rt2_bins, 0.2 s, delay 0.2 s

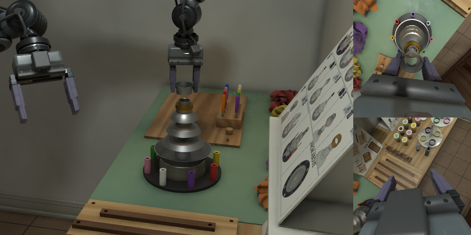R 371 -336 1197, 56 -32 -76, -50 -86 0, 94. L 404 151 1116, -1 0 -100, -81 -58 0, 54. Camera 1033 -952 1561, -47 79 -39, 86 52 2

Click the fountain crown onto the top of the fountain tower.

0 128 128 128 128 128 128 0 129 127 126 128 128 128 135
